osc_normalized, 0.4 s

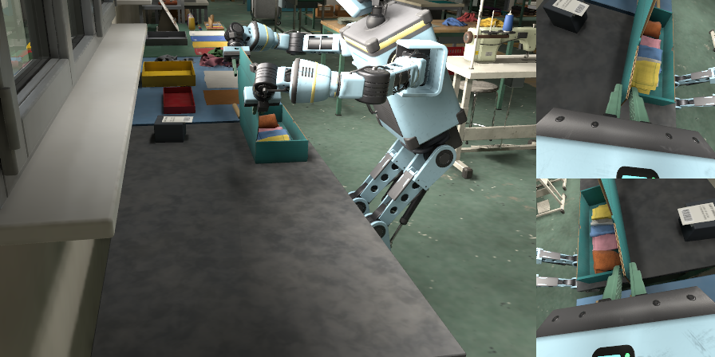R 596 -277 208, 1 74 -67, 100 -1 0, 15. L 605 283 208, -1 -74 -67, -100 1 0, 14. Base. Camera 893 1990 710, -17 -90 -40, -98 18 2

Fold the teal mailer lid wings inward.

[0.000, 0.060, -0.055, 0.000, 0.000, 0.000, 0.87, -0.006, -0.064, -0.057, 0.003, -0.013, 0.000, 0.88, 0.000, 0.000, 0.000]
